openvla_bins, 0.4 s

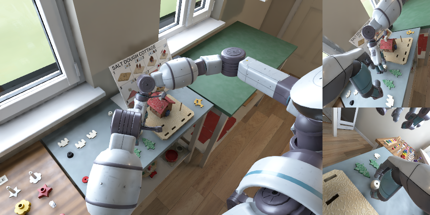R -113 116 1074, -6 67 74, -40 67 -63, 45, tips 21 26 153, 30 91 155, 6 91 154. L -107 106 859, -6 66 75, 10 75 -65, 27, tips 24 -25 133, 25 -90 135, 9 -54 93. Base. Camera 926, 6 -66 -75

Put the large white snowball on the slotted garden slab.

128 134 134 128 128 128 96 128 128 128 128 128 128 128 128 128 128 128 128 128 128 128 58 128 128 128 128 128 128 128 128 128 128 128 128
